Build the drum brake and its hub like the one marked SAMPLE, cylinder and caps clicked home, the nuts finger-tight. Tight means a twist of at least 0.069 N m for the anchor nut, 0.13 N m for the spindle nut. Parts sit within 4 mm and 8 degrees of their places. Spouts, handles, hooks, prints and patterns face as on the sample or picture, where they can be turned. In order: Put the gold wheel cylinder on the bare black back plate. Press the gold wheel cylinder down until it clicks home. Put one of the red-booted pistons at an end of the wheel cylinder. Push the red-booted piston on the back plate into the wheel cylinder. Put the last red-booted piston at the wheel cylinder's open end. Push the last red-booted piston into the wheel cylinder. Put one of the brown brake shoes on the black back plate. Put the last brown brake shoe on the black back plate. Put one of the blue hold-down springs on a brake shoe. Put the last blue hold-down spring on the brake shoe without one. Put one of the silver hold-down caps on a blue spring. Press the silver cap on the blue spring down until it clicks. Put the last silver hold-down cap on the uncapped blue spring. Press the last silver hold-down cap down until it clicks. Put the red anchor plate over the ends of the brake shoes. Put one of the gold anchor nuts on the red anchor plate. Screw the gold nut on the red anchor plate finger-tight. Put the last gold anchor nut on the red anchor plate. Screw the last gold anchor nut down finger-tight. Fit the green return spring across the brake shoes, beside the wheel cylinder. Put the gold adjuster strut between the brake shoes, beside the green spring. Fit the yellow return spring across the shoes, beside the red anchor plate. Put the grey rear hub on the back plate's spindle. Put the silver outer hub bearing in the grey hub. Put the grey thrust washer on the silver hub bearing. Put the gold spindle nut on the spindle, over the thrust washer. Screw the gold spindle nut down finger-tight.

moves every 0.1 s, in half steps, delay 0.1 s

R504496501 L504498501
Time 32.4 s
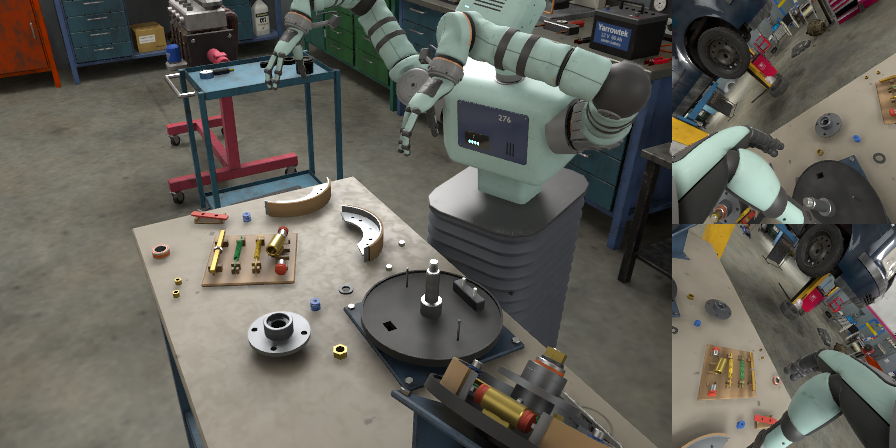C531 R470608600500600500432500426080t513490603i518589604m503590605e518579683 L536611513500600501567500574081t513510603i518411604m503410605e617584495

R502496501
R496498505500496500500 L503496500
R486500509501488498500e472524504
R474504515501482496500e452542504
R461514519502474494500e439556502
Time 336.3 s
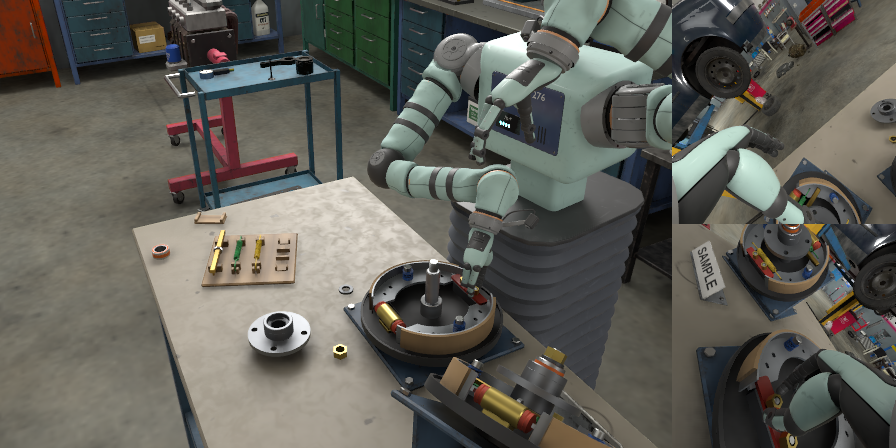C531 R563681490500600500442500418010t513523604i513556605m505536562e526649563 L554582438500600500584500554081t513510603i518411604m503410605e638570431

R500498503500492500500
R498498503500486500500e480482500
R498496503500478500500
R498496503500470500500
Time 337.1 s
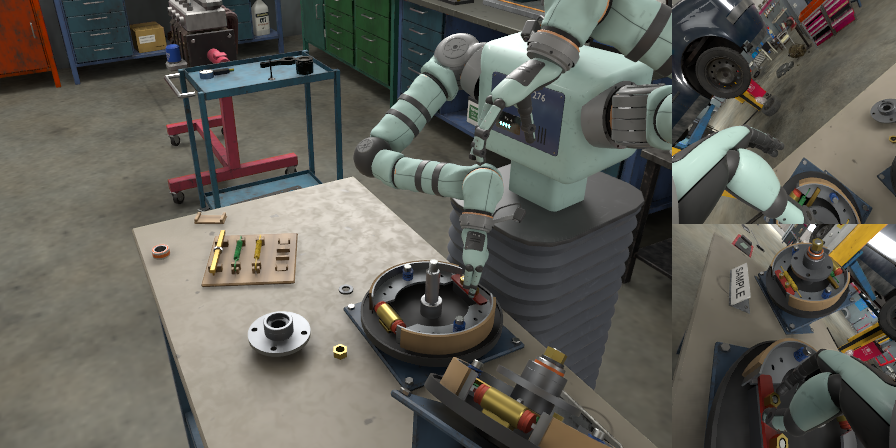C531 R562681490499600500469500405010t513523604i513556605m505536562e517642566 L554582438500600500584500554081t513510603i518411604m503410605e638570431

R498498503498476499500
R498498503500486500500t499499500
hold
R500498503500498500500
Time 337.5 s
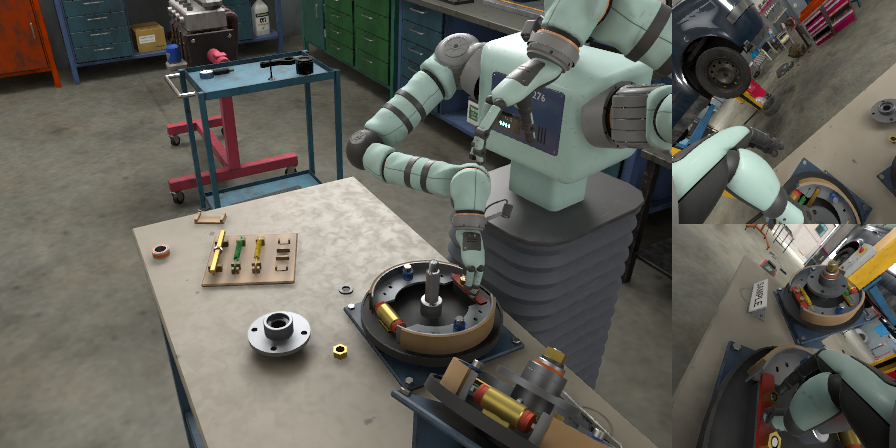C531 R562681491499600500487500401009t513524604i513556605m505536562e514639568 L554582438500600500584500554081t513510603i518411604m503410605e638570431

Rt499499500
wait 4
R502500504
hold
Rt499499501
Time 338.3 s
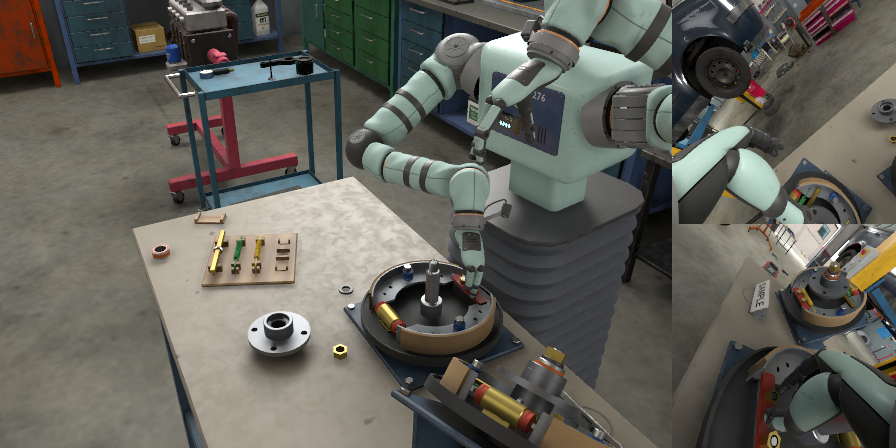C531 R562681491499600500488500401010t512524604i513556605m505536562e513639569 L554582438500600500584500554081t513510603i518411604m503410605e638570431

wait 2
Rt512497500i505500500
Rt516496499
Rt516496499
Rt513497498i503499499
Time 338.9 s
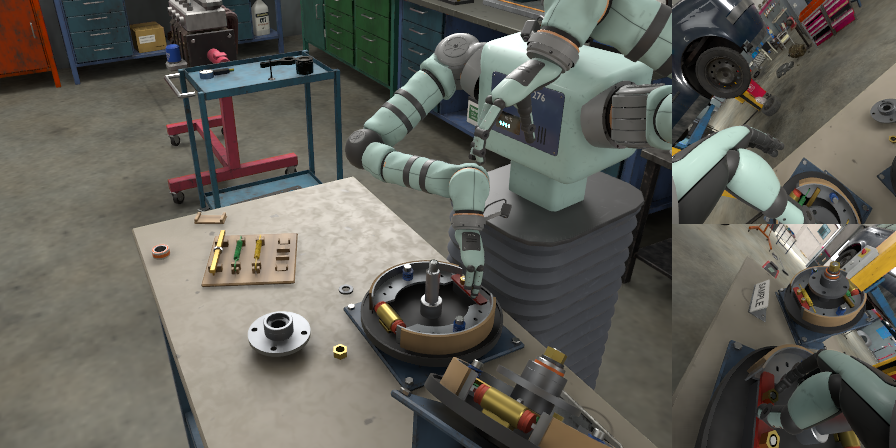C531 R561681491499600500488500401012t524522604i517556605m505536562e513639569 L554582438500600500584500554081t513510603i518411604m503410605e638570431

Rt501500500i503499499
Rt494501501i503497499
Rt491502501i502496500
Rt493502501
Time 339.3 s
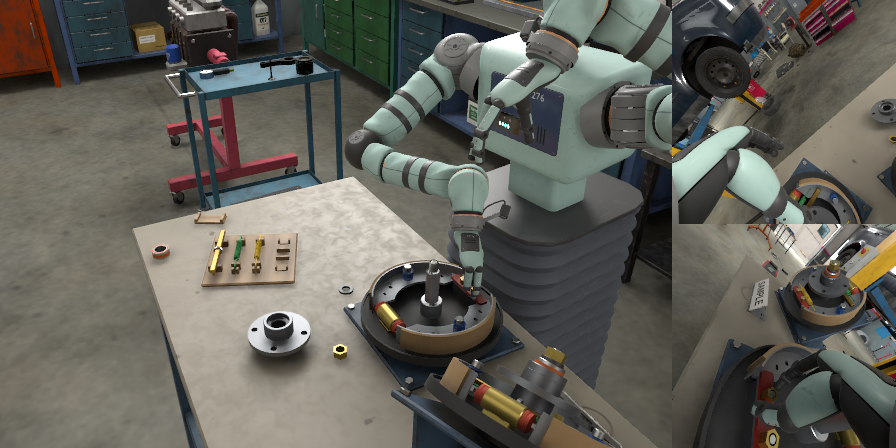C531 R561681491499600500487500401013t526521604i519556605m505536562e513639569 L554582438500600500584500554081t513510603i518411604m503410605e638570431

Rt494502500i499495500
Rt491503500i499494500
R506498502501498498500t488504499i498494499
Rt487506499i499493498
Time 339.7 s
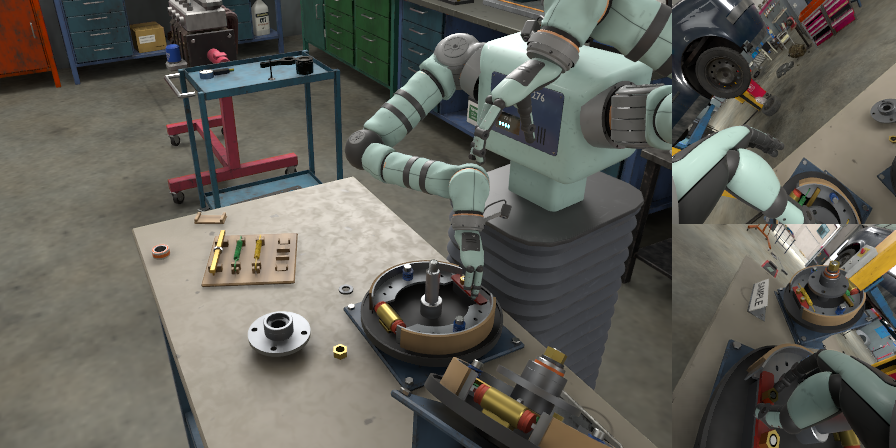C531 R561681491499600500487500401012t523521605i517556606m505536562e514639569 L554582438500600500584500554081t513510603i518411604m503410605e639570431

R502498504t488507498i501494497
Rt492510499i502492498
Rt499526495i502482495
Rt499525495i501481495
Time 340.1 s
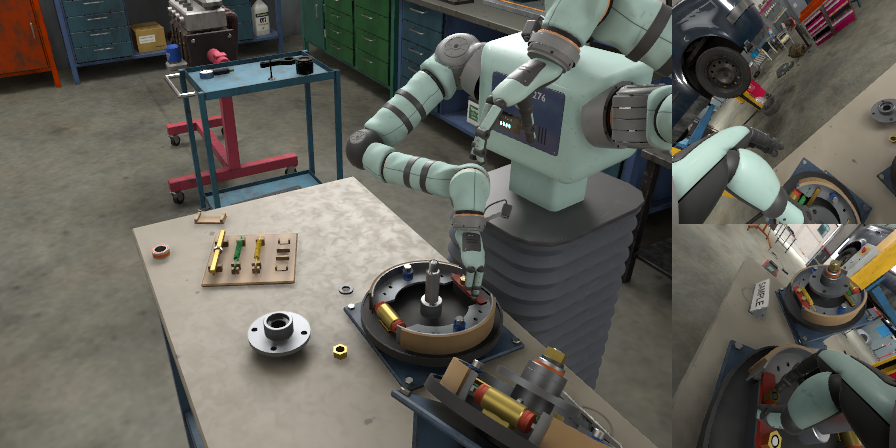C531 R562681491500600500487500401012t521522605i516557606m505536562e514639568 L554582438500600500584500554081t513510603i518411604m503410605e638570431

Rt499523494
Rt495516495i500482494
Rt493514496i501484494
Rt491513497i500485495
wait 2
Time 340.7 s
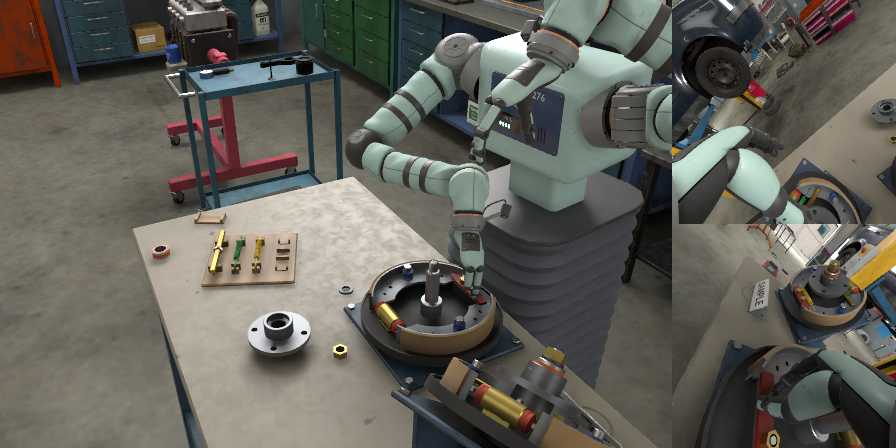C531 R561681491500600500487500401005t526528605i517555606m505536562e513639568 L554582438500600500584500554081t513510603i518411604m503410605e638570431

hold
hold
R502498504500514500500
R502498504500530500500
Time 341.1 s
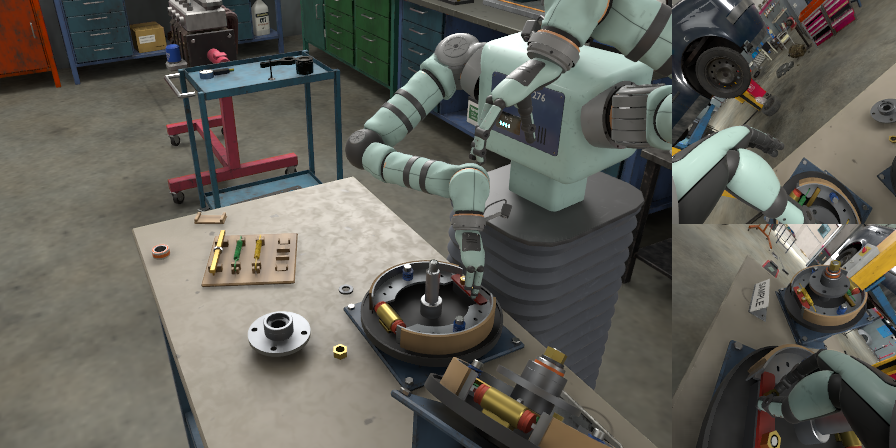C531 R562681491500600500486500401005t525528605i516555606m505536562e513639568 L554582438500600500584500554081t513510603i518411604m503410605e638570431

R502498504497536500500
R501498506499538502500
R501498506500538500500e528520486
R500498503500534500500t502512497
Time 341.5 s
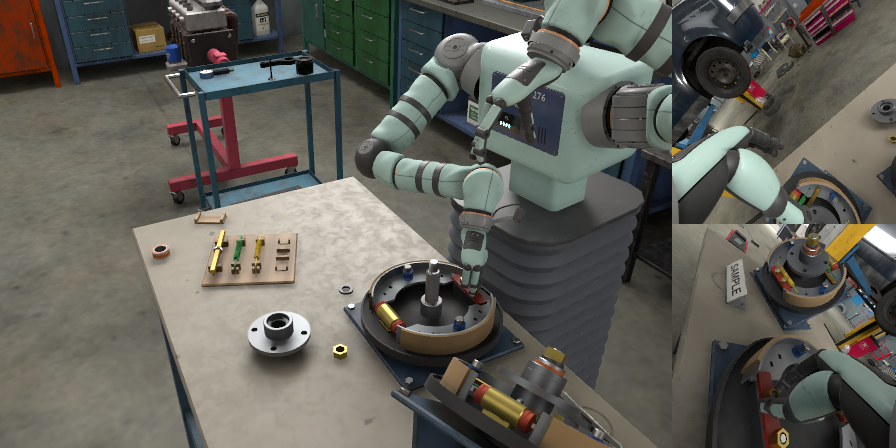C531 R562681491500600500459500409003t521529606i516553606m505536562e519644567 L554582438500600500584500554081t513510603i518411604m503410605e638570431

R500498503500522500500t505512496
Rt508512496
Rt505514496
Rt500515496i500489497
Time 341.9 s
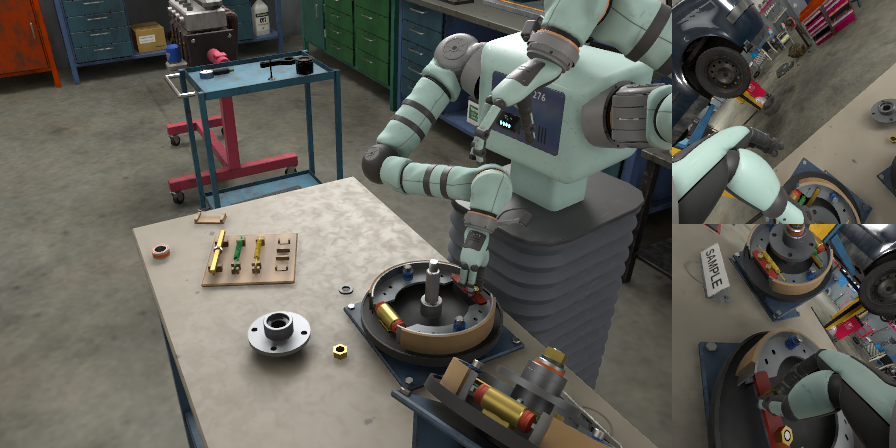C531 R562681491500600500447500415001t526530605i517551605m505536562e522647565 L554582438500600500584500554081t513510603i518411604m503410605e638570431

R500496503t496516496i501489497
R500490503t493517495
R502484501t491517495
R502482501t490517495
